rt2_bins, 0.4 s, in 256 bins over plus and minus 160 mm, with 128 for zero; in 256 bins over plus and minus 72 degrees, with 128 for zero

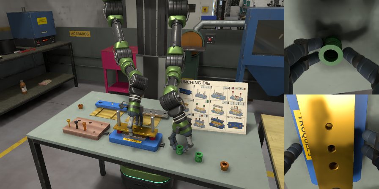R 651 123 954, -2 0 -100, -100 5 2, 84, tips 0 -51 145, 12 50 147, -12 50 147. L 687 356 910, -2 -4 -100, 38 92 -4, 28, tips 0 24 145, 12 -21 146, -12 -21 147. Base. Camera 1504 453 1540, -87 -29 -40, -31 95 -2

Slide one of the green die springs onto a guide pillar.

0 128 128 137 128 128 128 94 128 131 128 128 126 128 128 125 128 130 127 136 128 128 128 236 128 119 125 128 134 126 128 135 126 128 128 128
